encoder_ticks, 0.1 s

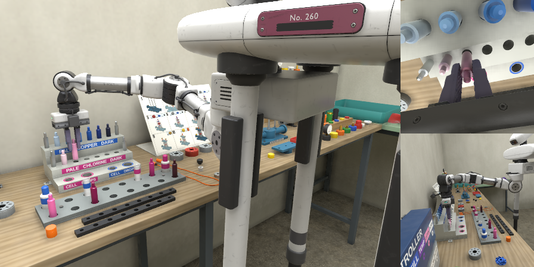R joints 22 103 -88 78 -77 95 -115, 799 188 967, -1 0 -100, -12 -99 0, 17. Torso joints 588. Base. Camera -190 576 1292, 67 -69 -28, -72 -69 0
2293,3225,1048,2938,1171,3129,734,17,588,0,0,2048

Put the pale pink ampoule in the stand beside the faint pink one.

2293,3222,1046,2939,1169,3126,735,13,588,0,0,2048
